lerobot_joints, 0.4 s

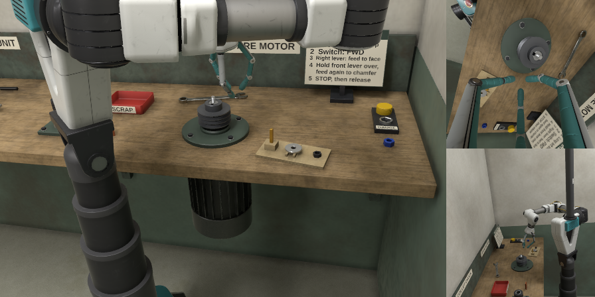R joints 86 27 -85 119 -109 85 -128, 421 51 152, 27 17 -95, 73 61 31, 27, tips 0 -21 198, 17 10 198, -17 10 198. Torso joints 412. Base. Camera -169 -813 598, 46 73 -51, 83 -56 -6
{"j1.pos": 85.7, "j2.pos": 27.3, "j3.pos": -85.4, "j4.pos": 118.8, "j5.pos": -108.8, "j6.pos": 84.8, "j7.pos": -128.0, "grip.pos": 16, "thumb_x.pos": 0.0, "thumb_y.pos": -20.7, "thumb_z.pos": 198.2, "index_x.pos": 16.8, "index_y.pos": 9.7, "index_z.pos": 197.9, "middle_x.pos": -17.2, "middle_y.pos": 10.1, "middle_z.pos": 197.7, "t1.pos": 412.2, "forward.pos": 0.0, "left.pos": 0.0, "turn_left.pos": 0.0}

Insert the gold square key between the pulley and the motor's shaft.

{"j1.pos": 83.6, "j2.pos": 36.1, "j3.pos": -87.6, "j4.pos": 110.1, "j5.pos": -100.8, "j6.pos": 87.0, "j7.pos": -138.0, "grip.pos": 0, "thumb_x.pos": 0.0, "thumb_y.pos": -10.2, "thumb_z.pos": 195.4, "index_x.pos": 4.3, "index_y.pos": 2.8, "index_z.pos": 193.7, "middle_x.pos": -4.6, "middle_y.pos": 2.6, "middle_z.pos": 193.5, "t1.pos": 412.1, "forward.pos": 0.0, "left.pos": -0.1, "turn_left.pos": 0.0}
